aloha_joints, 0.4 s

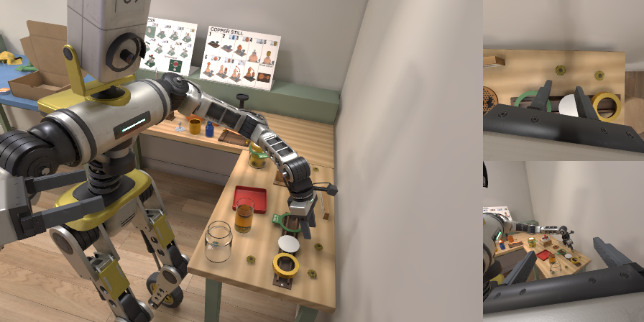R joints -6 43 61 138 -47 79 -33, 258 -247 415, 45 89 -7, 88 -42 23, 110. L joints 56 38 -61 88 -132 79 44, 564 211 75, 39 0 -92, 1 -100 0, 44. Torso joints 424. Base. Camera 616 -461 735, -34 75 -57, 88 46 9
[0.980, 0.661, -1.060, 1.542, -2.302, 1.375, 0.765, 0.40, -0.096, 0.744, 1.065, 2.415, -0.824, 1.380, -0.579, 1.00, 0.424, 0.000, 0.000, 0.000]

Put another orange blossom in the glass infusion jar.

[0.970, 0.628, -1.065, 1.429, -2.338, 1.303, 0.759, 0.40, -0.096, 0.744, 1.064, 2.414, -0.824, 1.380, -0.580, 1.00, 0.424, 0.000, 0.000, 0.000]
